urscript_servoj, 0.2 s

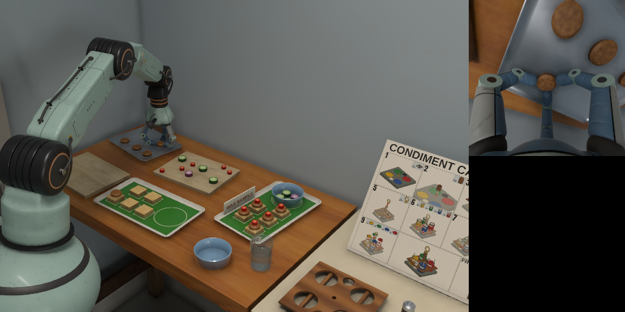R joints -21 54 59 -4 57 -62, 588 231 807, 0 0 -100, 9 100 0, 29, tips 0 -25 132, 21 12 133, -16 9 133. Torso joints 236. Base. Camera -595 -939 1663, 71 51 -48, 60 -80 3
servoj([-0.3590, 0.9505, 1.0362, -0.0705, 0.9982, -1.0835])
rq_move(203)
set_thumb([0.000, -0.025, 0.132])
set_index([0.021, 0.012, 0.133])
set_middle([-0.016, 0.009, 0.133])
set_torso([0.236])
set_base([0.000, 0.000, 0.0000])

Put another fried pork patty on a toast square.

rq_move(211)
set_thumb([0.000, -0.022, 0.131])
set_index([0.018, 0.010, 0.131])
set_middle([-0.014, 0.007, 0.131])
set_base([0.000, 0.000, -0.0001])
